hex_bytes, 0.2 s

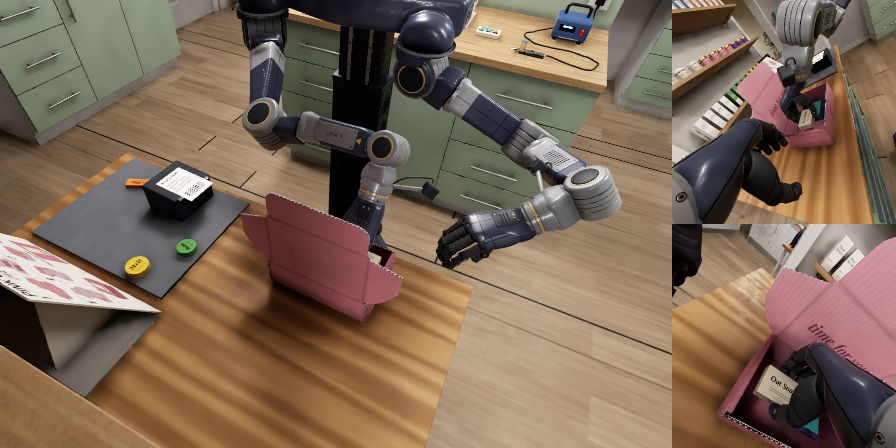R 80 667 518, 0 100 0, -46 0 -89, 39, tips 13 16 124, 20 70 125, 4 71 125, -13 71 122, -28 88 110. L 260 586 476, -26 96 -1, 96 26 5, 58, tips 15 -10 125, 21 -83 125, 4 -84 125, -13 -84 121, -28 -86 109. Base. Camera 1609, 3 73 68, 100 -4 0

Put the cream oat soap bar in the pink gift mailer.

80A81496F800800800BF5800800800800800800800800800800800800800800800800800800800800800667800800800800800800800800800800800800800800800800800800
